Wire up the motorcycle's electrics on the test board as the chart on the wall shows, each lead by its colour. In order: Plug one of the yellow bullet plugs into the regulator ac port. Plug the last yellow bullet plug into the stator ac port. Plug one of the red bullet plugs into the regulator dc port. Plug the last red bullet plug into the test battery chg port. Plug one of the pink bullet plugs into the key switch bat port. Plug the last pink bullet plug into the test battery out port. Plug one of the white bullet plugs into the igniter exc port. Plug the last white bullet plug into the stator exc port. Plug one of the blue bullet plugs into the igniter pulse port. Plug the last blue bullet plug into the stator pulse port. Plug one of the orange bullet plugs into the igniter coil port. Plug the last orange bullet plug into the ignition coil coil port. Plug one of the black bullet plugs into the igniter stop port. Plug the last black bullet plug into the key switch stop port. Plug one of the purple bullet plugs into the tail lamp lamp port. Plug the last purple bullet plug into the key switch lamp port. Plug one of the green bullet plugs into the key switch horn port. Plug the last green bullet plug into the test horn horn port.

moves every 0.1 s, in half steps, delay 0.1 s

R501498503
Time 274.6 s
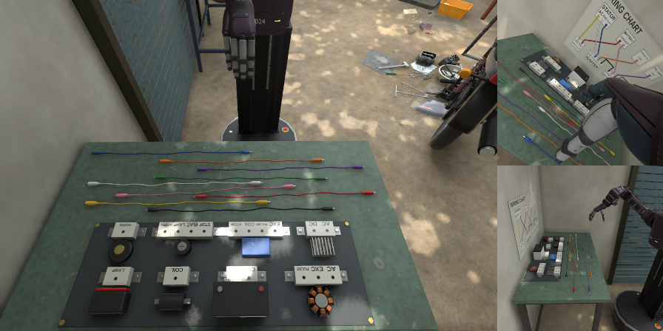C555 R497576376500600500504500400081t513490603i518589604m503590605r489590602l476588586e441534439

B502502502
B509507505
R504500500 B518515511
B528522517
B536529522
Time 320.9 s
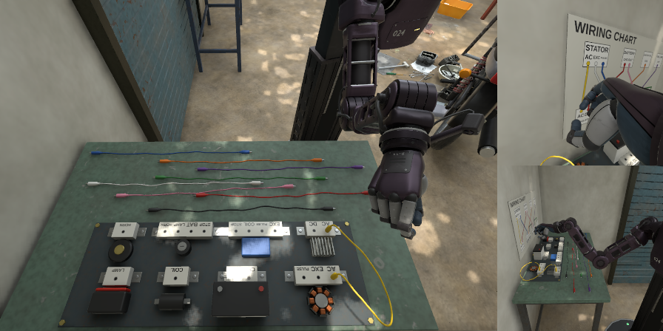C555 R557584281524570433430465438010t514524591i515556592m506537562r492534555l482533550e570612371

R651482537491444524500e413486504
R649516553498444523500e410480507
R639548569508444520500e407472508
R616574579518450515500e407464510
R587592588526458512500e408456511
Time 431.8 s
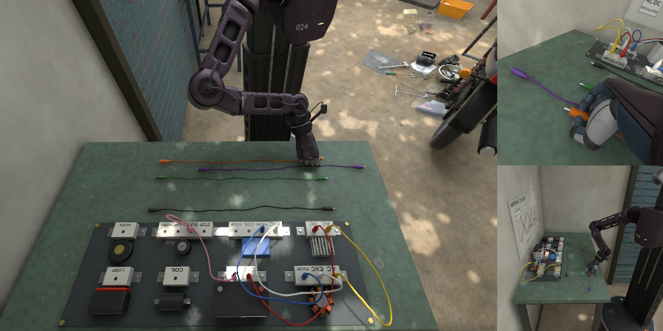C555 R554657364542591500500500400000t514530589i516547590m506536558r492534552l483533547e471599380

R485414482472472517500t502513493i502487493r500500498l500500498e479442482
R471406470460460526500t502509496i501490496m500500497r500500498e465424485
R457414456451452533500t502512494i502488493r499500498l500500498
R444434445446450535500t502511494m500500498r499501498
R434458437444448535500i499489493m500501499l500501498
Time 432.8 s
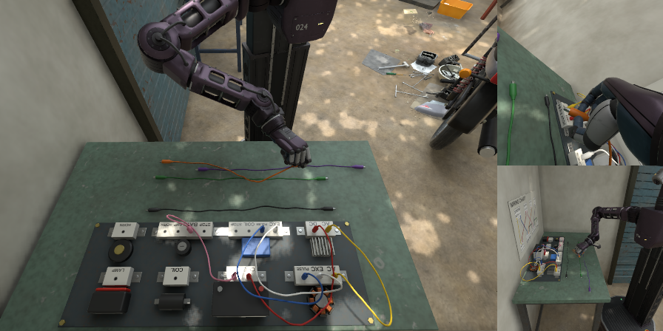C555 R529632339514584447576456452000t514529590i516546591m506537553r492535547l482535543e448575387

R437500447451452533500
R452502463466466523500
R470502476477478515500
R476500478481482512500e493510512
R476498478481484512500t504520487i504482486
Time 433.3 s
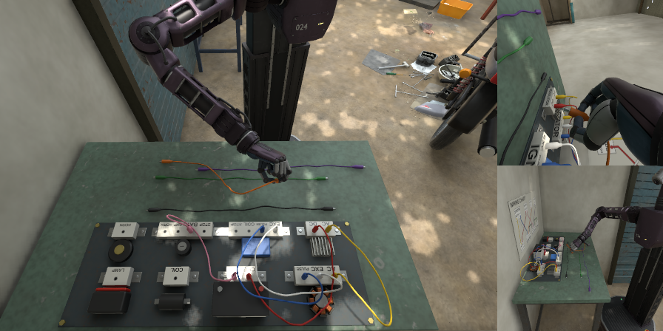C555 R516632328518567428593465490000t514529590i516546591m506537553r492536547l482535543e441576396

R476498478481484512500t504518489i504484488
R470500472475478514500t503513493i503487492m500501499r500501499
R456500458469468520500t502510495i502491494
R445504447462462527500e522470463
R440516431462460528500e541486447
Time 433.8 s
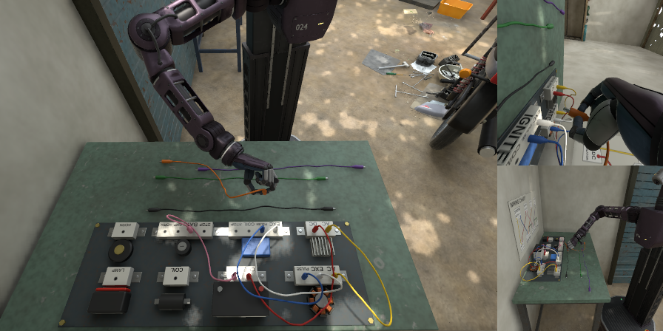C555 R507632319526553419596480517001t514529590i516547591m506538552r492537546l482535542e442574394

R447526418462462527500e564506432
R469530429474474518500t502511495i503489494m500500501e565526439
R494528449t502514493i503487492
R505520476t502516491i503485490
R503508491t503518490i504483488
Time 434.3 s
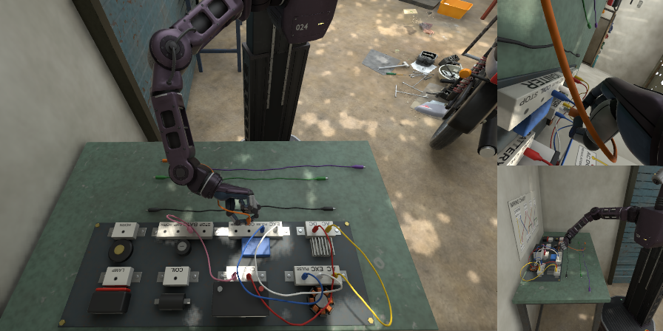C555 R499638303537539416591500541001t514529590i516547591m506538552r492537546l482535542e454575381

R500500500
Rt502513493i502488492m500500499
Rt502510495i502491494
hold
hold
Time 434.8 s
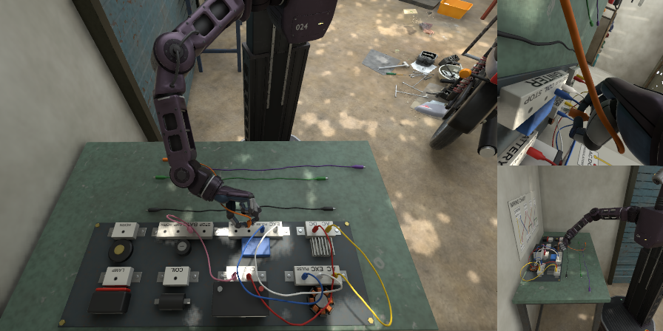C555 R499638303537539416592500540001t514529590i516547591m506538552r492537546l482535542e456577380

R503508503498500499500
R503518503
R503526503497500497500
R503524503
R503522503
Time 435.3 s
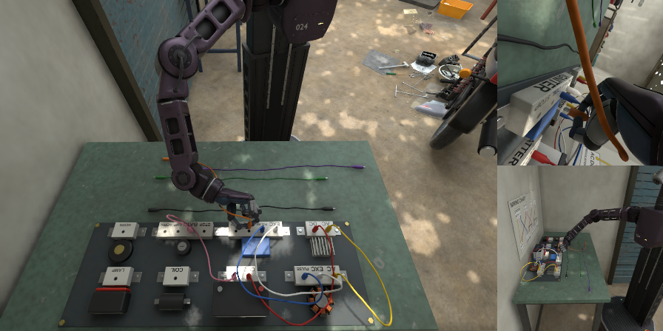C555 R499642303537537415592499540001t514529590i516547591m506538552r492537546l482535542e457579380

R504518501498500499500
R501516503
R501512503
R501508503
R499508502
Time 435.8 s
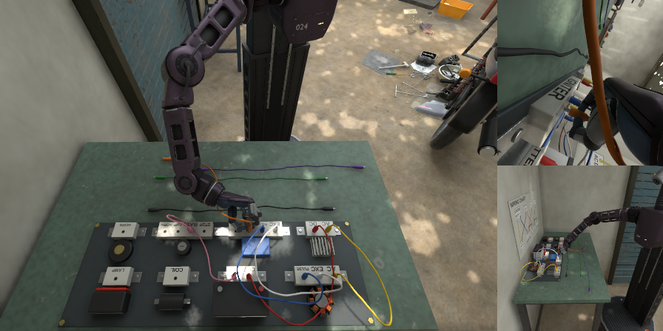C555 R500646303538536415592499540001t514529590i516547591m506538552r492537546l482535542e460583379

R497508501t502511495i503489493m500500501
R496508499t503513494i503487492
R496506499t503515492i503485490
Rt503517490i504483488
Rt504519489i505481486
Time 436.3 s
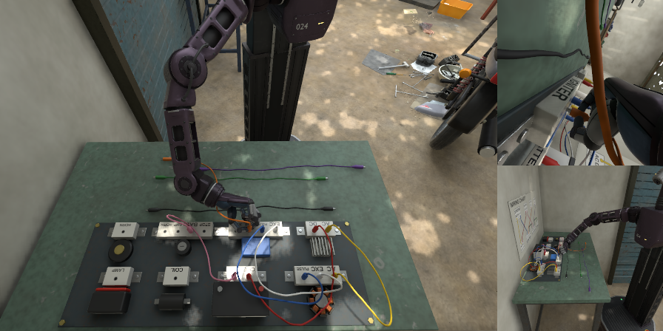C555 R499647303538536415592499540001t513530589i516547591m506538553r492537546l482535542e461585379

Rt504521487i505480484
hold
R497506501t504520487
R496510500
R494514498
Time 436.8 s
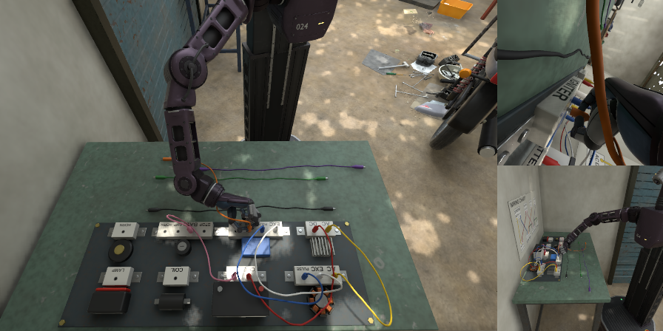C555 R499647303538536415592498540000t513530589i516547591m506538553r492537546l482535542e461585379

R494518498
R494520500
R494520500
R492520499
R494516498
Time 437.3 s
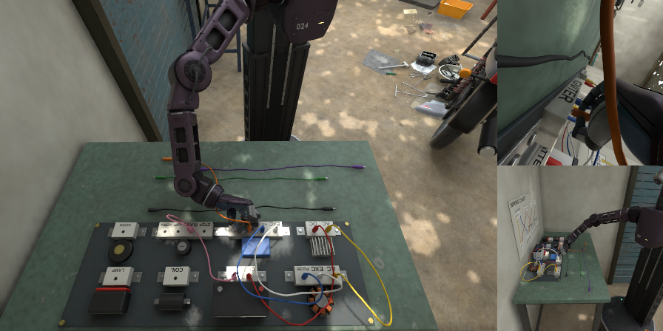C555 R499649303538536415592498540000t512531589i515548591m506538553r492537546l482535542e463587378

hold
Rt506518489
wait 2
R498502499
R501492503
R501492503
hold
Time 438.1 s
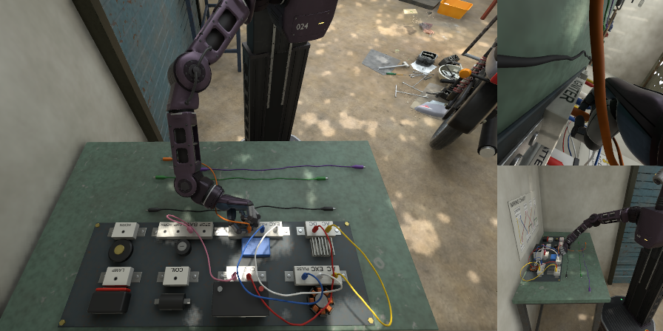C555 R499649303538536415592498540000t513531589i515548591m506538553r492537546l482535542e462586379

hold
Rt503515491i504483488
R501498503500500500500t501505498i501493497
Rt500499500i500501500
R499498504t500497500i500503500
R494492515t500496500i500505500
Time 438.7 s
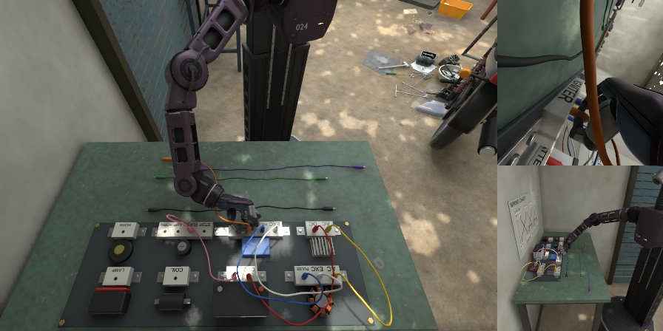C555 R499648303537537415592499540002t514529590i515549592m506538553r492537546l482535542e462586379

R489484530500502500500t500494501i499506500m500499504r500498503l500499503
R476464553502510501500t500496501i499505500m500500505r500499503
R463442570503520499500i499503500m500500505r500499504l501498505
R451422580506538496500t501500500m500500505r500499503l500499502
R444420582507550494500r500498504
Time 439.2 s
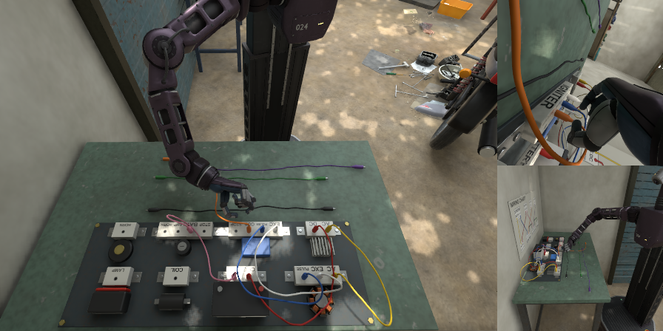C555 R494643311531538413594498533011t514523590i514555591m506538557r492535550l482534546e449577387

R438438579508556495500i500499500m500499503l500500501
R439464578508554495500m500499502r500499503
R438484575508554495500
R434494574507558494500l501500501
R428498573508564495500r500501501l500500501
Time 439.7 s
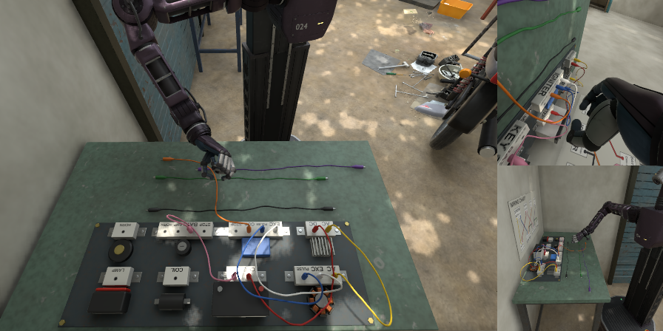C555 R476630332489543411598492484009t515524590i514555592m506537562r492533554l482533548e431566413

R425500576510568495500l500500501
R421502581511572493500l500500502
R417502584511574493500e491482546
R415500584512574496500
R415500584512574496500
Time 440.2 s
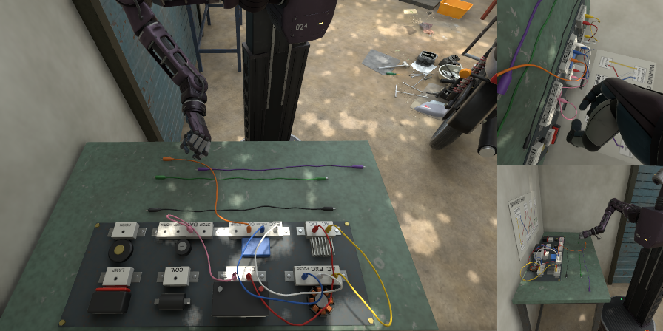C555 R457630350449551431577491437009t515524590i515555592m506537562r492534555l482533550e427560426

R415502584510572495500
R415506586508572495500
R414510587508568495500
R414514587508564495500e498488533
R421514580508554496500e499492536
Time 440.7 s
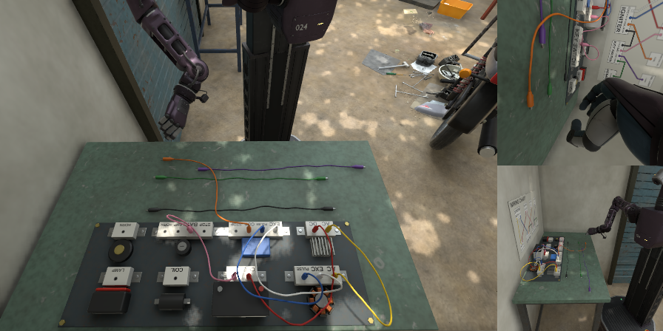C555 R433632375422560480523497403009t515524590i515555592m506537562r492534555l482533550e426555434

R440512559505538498500e501496526
R463508537503524499500
R483504517
hold
hold
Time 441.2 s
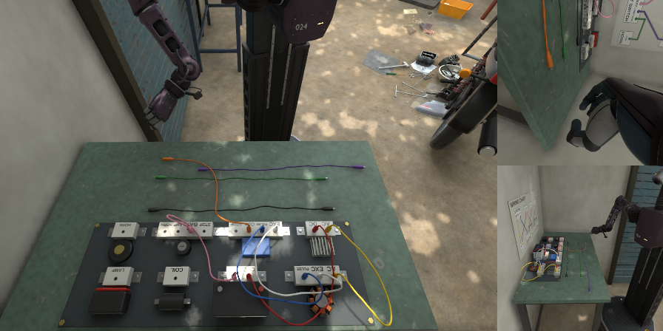C555 R422634387421561501498500400009t515524590i515555592m506537562r492534555l482533550e426554440

hold
R501498498
hold
B506501500
B520502500
B536504500
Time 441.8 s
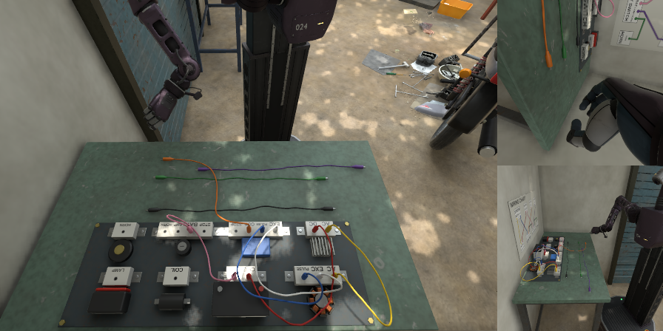C555 R422634386421561501498499400009t515524590i515555592m506537562r492534555l482533550e427553440

B546504501
R507500492502502501500 B547505501
B536503501
R499498508 B519502500
hold
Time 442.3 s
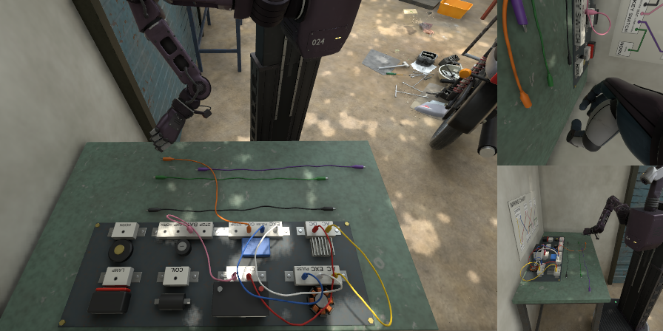C555 R431634366421561502498500400009t515524590i515555592m506537562r492534555l482533550e435554421

hold
hold
hold
hold
hold
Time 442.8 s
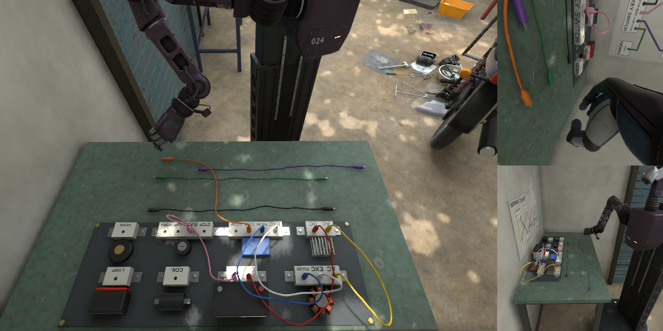C555 R430634367421561502498500400009t515524590i515555592m506537562r492534555l482533550e435554420

hold
R502520501
R502544501
R503580499500498500500
R503600499
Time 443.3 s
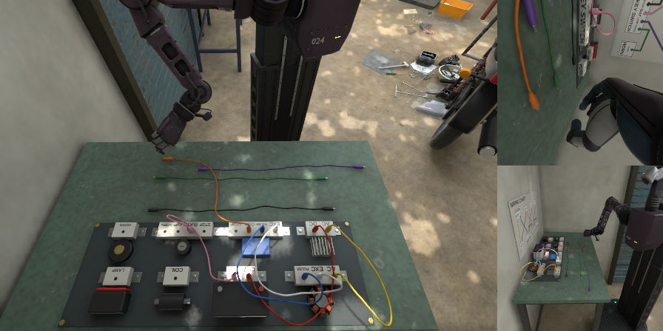C555 R430638367421561502498500400009t515524590i515555592m506537562r492534555l482533550e435556416

R503592499
R504564501
R503538503
R504524501
hold
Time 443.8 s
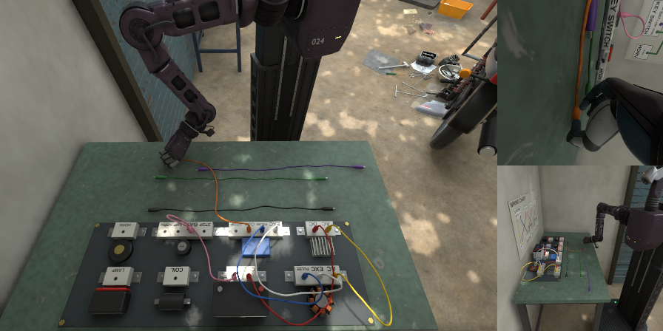C555 R431657367421561501499499400009t515524590i515555592m506537562r492534555l482533550e438567398

R501504498
hold
Rt501500501
Ri500501500
Rt501504501i501496501
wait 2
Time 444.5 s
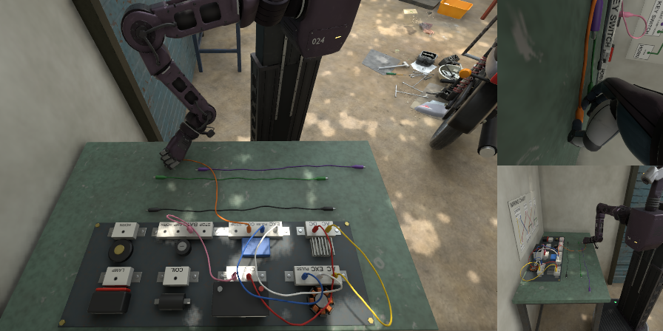C555 R431658367421561501499499400007t514525590i515554592m506537562r492534555l482533550e438568396

Rt501503500i501495500
Ri501494500
R501504503503500499500t501497500
Ri500494500
R500504504i500494500
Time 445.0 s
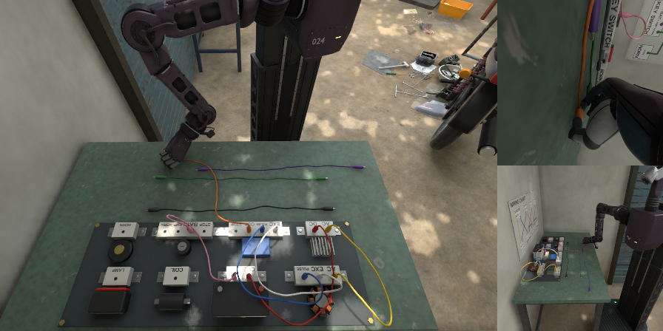C555 R431657366421562501499499400004t514527591i515551593m506537562r492534555l482533550e438568396

Ri501494499
Ri501493499
Rt500504498i501494497
Rt501514493i503487491m500500498r500500498l500500498
Rt503522488i505481484m500500497l501500498
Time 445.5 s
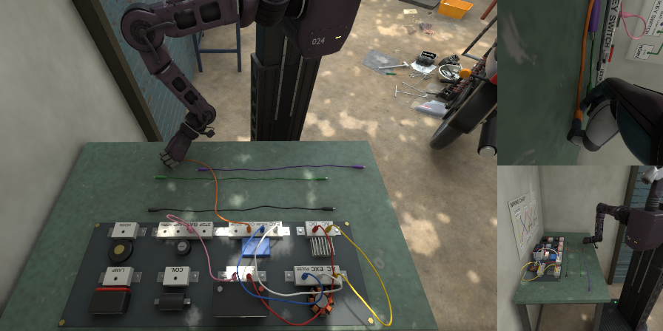C555 R431657366421562501499499400003t515526590i515547592m506537562r492534555l482533550e438568397

Rt503522487i505479483r500500497
R503496503m500500497l501501498
R502484505500500500500r500500498e495490526
R502460501497502497500t503522486i505478482m500500497r500500498l500500498
R503432493491508490500t502518489i504481485r500500498l500500498
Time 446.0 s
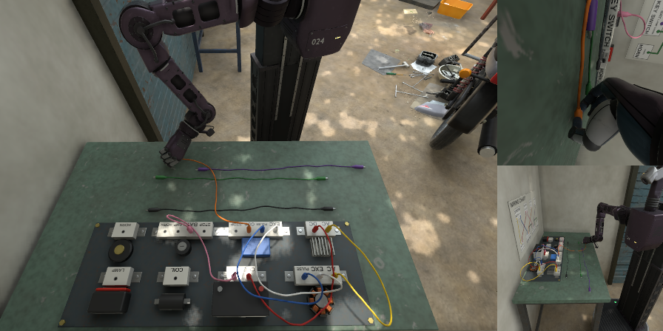C555 R430656367421562501498500400001t515528590i516547592m506537557r492534552l483534547e438567398

R507404477484514479500t501513492i503485489m500500497r500500498
R510388461478520468500t501511494i502487491r500500498l500500498e493438598
R515390437473526458500t501510495i502488492m500500498r500500498e499452577
R519412415468530454500t502512494i503486491m500501498r500500498l500500498e501486539
R525440392465532451500i502487491r500501498
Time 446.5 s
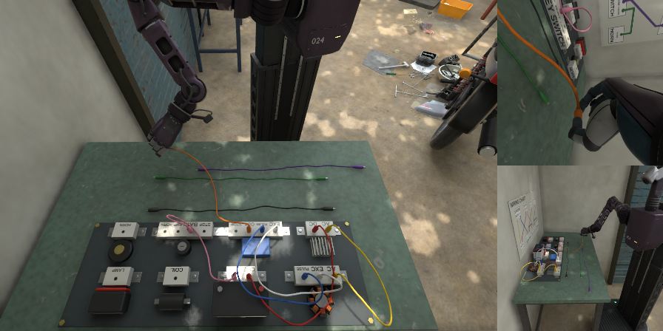C555 R433633358439579501481487403002t515527590i516546593m506537554r492534549l482533544e435555420

R527468382466532449500l500501499
R529488376465532446500t502515492i504485489
R528496378465534446500t502517490i504483486r499501499
R530498379465534446500t503520489i505481485l500501500
R529500381464534448500t503522487i505480483
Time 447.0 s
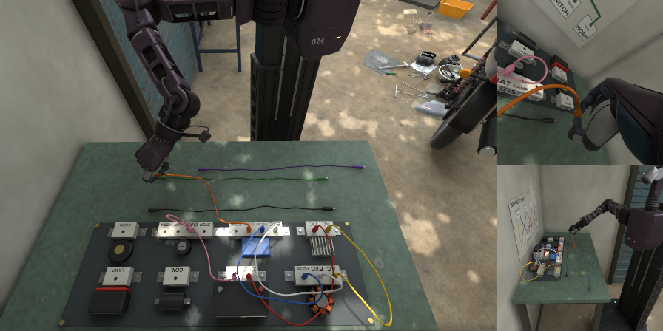C555 R440628329478597487446477419002t515527590i515546592m506538553r492535547l482534543e435561411

R530500379464532448500t503522486i505479482r500501500
R530502379466532449500
R532502375468532450500i505479481
R532506375468532454500
R531520377469528457500
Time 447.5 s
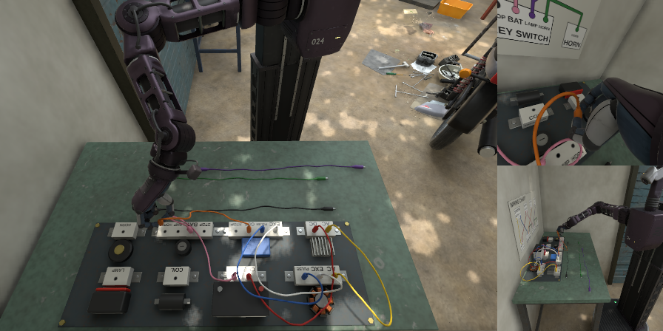C555 R449628298513591461418488444002t515527590i516546593m506538553r492536547l482535543e440565390

R529544389473524464500e562526403
R524558417482518474500
R516554452
R506542485
R500522500499500502500
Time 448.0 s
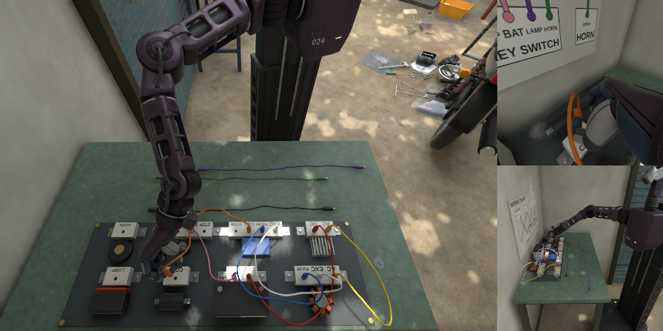C555 R455638276526579444409501458002t515527590i516546593m506538553r492536547l482535543e453571370

Rt502518489i504481485
Rt501514492i503485489m500501499r500501499l500500499
Rt501510495i502488492
Rr500500499
R501508503499500502500
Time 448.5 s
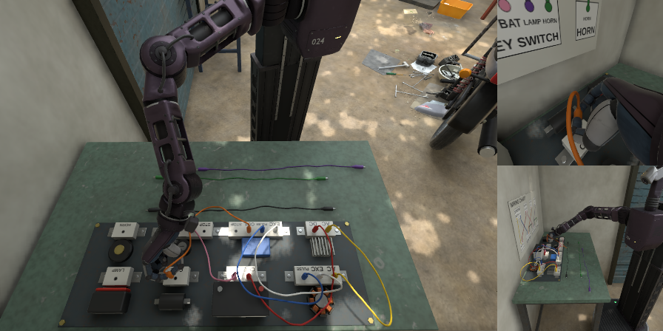C555 R454640276526579444409500458002t515527590i516546593m506539552r492537546l481535542e455573369

R500518504500500504500
R500524504500500504500
R498524506500500504500
R499520504
R501518503
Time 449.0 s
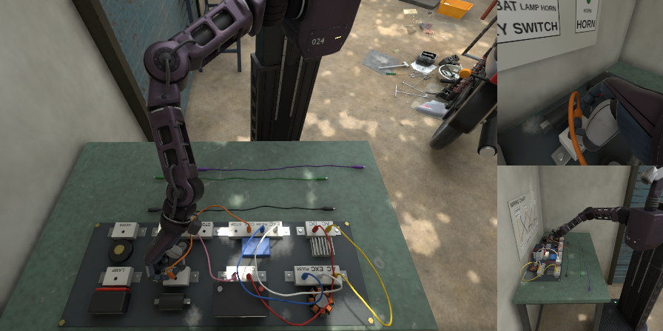C555 R454645277524580444409498458003t515527590i516546593m506539552r492536546l481535542e456575368

R502514501
R501514503
R501512503
R503510503
R503510503t501513494i502487491m500499501r500500501l500500501
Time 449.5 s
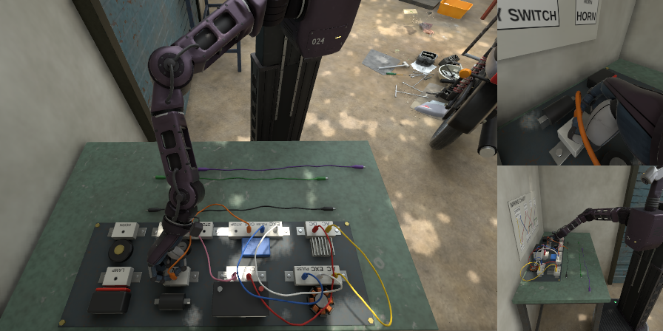C555 R454648277524579444409498458003t515527590i516546592m506539552r492536546l481535542e457577367

Rt502515492i503485489
Rt502517491i503483487
Rt502519489i504481485
R504504501t502522487i505480483
Rt502522486i505479482
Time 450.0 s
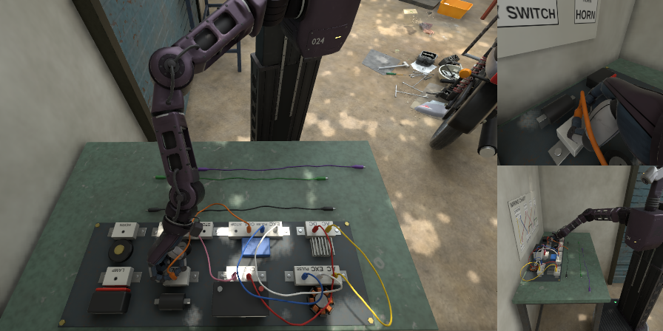C555 R454648277524579444409498458002t516527590i516546592m506538553r492536547l481535543e457578367

R504508500
R504512500
R506516500
R506518500
R506522500502500501500
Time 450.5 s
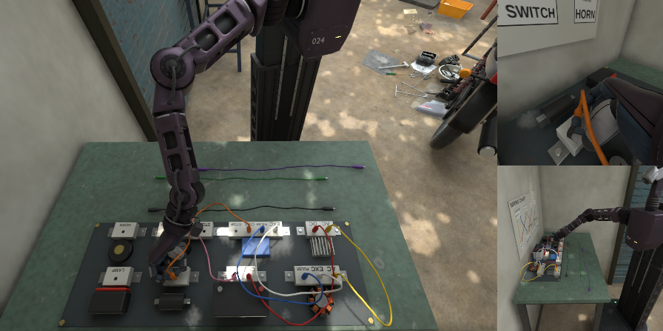C555 R454649277523579444409497459002t517527590i516546592m506538553r492536547l481535543e458578367

R506524500
hold
hold
hold
hold
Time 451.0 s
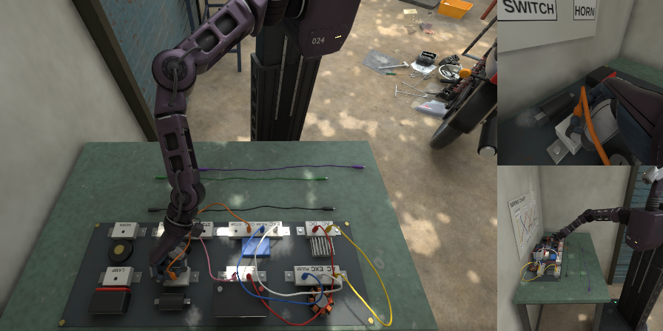C555 R453650277523579444409497459002t518527590i516546592m506538553r492536547l481535543e458579366

hold
R509516499
R509518499
R511520498
hold
R513522499
R514522497
